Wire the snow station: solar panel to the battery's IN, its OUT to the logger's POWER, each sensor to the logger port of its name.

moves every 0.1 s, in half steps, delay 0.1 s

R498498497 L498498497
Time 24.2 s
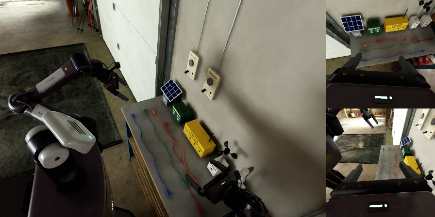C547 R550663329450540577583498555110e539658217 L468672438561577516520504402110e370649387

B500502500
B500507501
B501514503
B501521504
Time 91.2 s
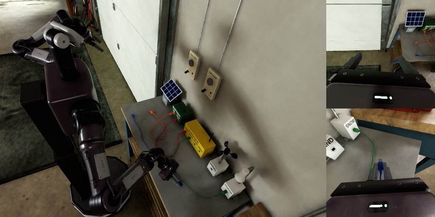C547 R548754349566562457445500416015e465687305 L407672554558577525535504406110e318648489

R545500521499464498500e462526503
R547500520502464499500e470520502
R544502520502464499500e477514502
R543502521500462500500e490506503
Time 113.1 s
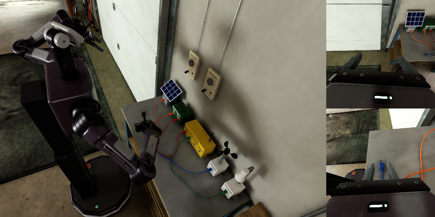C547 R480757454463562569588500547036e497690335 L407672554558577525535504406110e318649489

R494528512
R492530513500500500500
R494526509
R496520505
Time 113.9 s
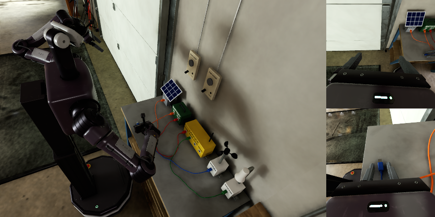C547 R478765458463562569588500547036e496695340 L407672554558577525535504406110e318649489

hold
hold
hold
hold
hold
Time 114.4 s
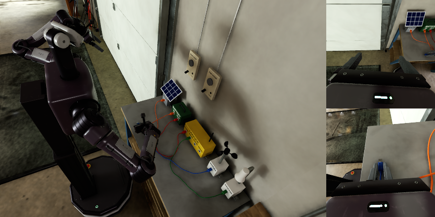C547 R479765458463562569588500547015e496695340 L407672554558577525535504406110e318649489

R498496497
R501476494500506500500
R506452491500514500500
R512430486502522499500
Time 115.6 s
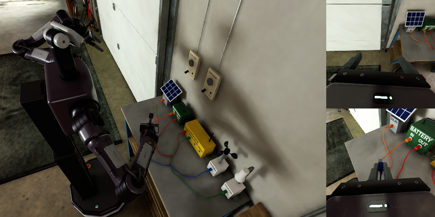C547 R503741438504562578600500495015e488676314 L407672554558577525535504406110e318649489

R582506433500538500500
R582504433500538497500
R582504433500538497500
R581504431500536500500
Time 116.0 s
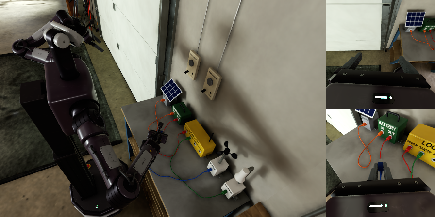C547 R524743422530562573593500463015e481667306 L407672554558577525535504406110e318648489

R583504430500536500500
R583504430500538500500
R581504431500538500500
R582506433499538498500
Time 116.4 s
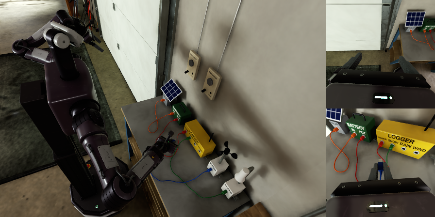C547 R542744407548562561579500438015e479663304 L407672554558577525535504406110e318648489

R582512436499538498500
R582526450500538500500
R580540467500536500500
R567544493500532500500
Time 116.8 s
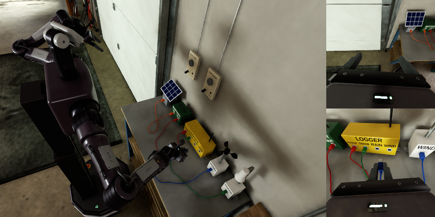C547 R559748397562562547561500421015e481666306 L407672554558577525535504406110e318648489

R555542512499526498500e532554541
R543528518499518498500e527542537
R533510518502512499500
R516502508
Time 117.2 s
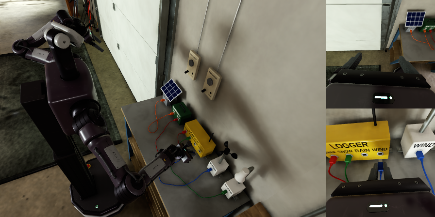C547 R572756399570562535545500411015e487679315 L407672554558577525535504406110e318648489

hold
hold
hold
hold
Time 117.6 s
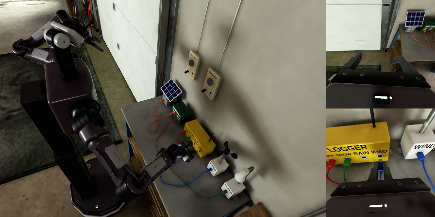C547 R572756399570562535544500410015e487679315 L407672554558577525535504406110e318649489

hold
R498500501
R500500503
hold
hold
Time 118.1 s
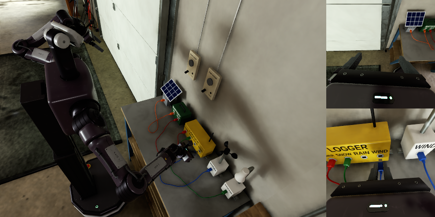C547 R572757400570562535545500410015e488679316 L407672554558577525535504406110e318649489

hold
R503498498
R507500500
R511500505500502500500
R511498505
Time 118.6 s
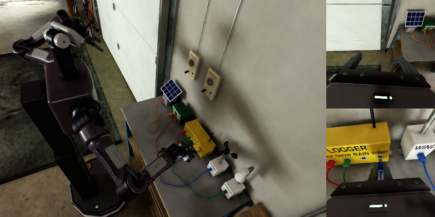C547 R573757400570562535545500410015e488680316 L407672554558577525535504406110e318649489

R511498505
R508498504
R507498502
R508496501
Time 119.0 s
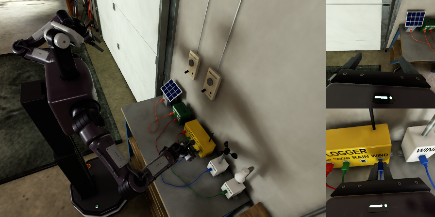C547 R576757401570562534544500410015e489681318 L407672554558577525535504406110e318649489

R507496502
hold
hold
hold
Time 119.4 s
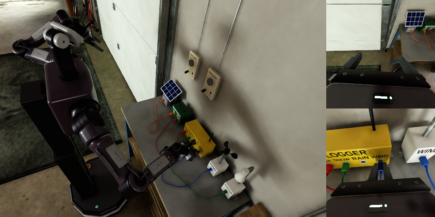C547 R576757402570562534544500410015e489682318 L407672554558577525535504406110e318649489

R510498503
R518498507
R521498509
R524498510
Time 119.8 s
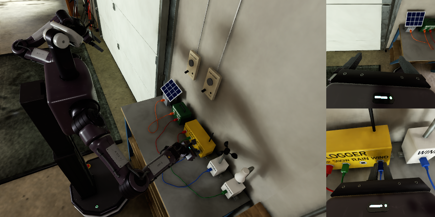C547 R578757402570563534544500410015e490683320 L407672554558577525535504406110e318648489

R524498510
R527498510
R528498512
hold
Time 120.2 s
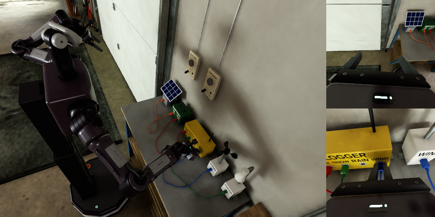C547 R578757402570563534544500410015e491683321 L406672553559577525535504406110e318648489

hold
R511498502
R498498497502500496515
R495498496
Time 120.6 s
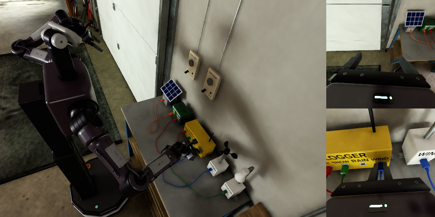C547 R578757402570563534544500410015e491683320 L406672554558577525535504406110e318648489

hold
hold
R492494496
R481480491500500500500
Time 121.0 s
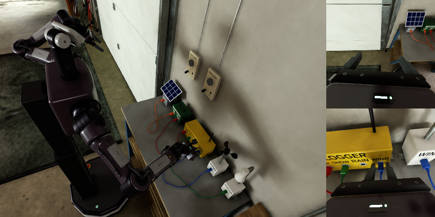C547 R578757403570562534544500410030e490682319 L407672554558577525535504406110e318649489

R469466485
R457454479
R447448474500500500540
R439444470500500500540
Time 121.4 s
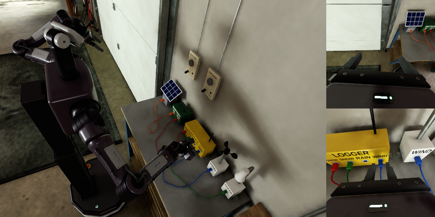C547 R571749398571562534544500410030e485673311 L407672554558577525535504406110e318649489

R435442468500500500540
R438448469500500500540
R444458474500500500540
R455468479
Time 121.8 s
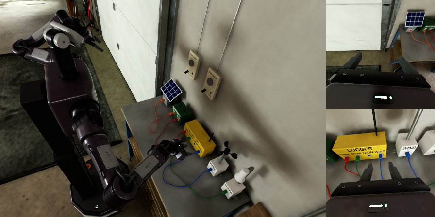C547 R558738392571562534544499410054e479662304 L407672554558577525535504406110e318649489

R464476484
R480488490
R492496496
hold
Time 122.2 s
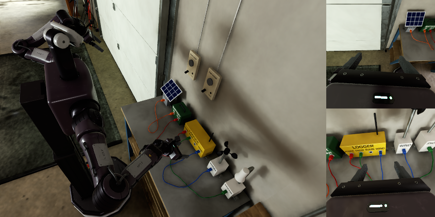C547 R551733389571562534544499410079e475654301 L407672554558577525535504406110e318648489

hold
hold
hold
hold
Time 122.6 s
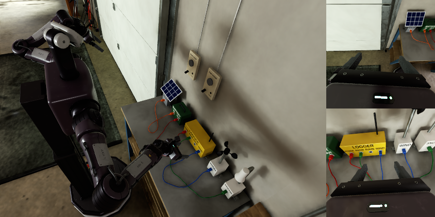C547 R551733389571562534544499410079e475654301 L407672554558577525535504406110e318648489

hold
hold
hold
hold
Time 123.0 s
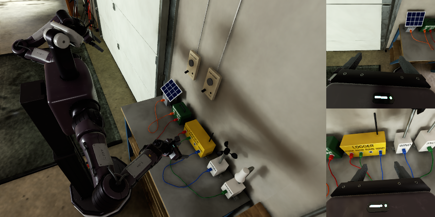C547 R551733389571562534544499410079e475654301 L407672554558577525535504406110e318648489

done
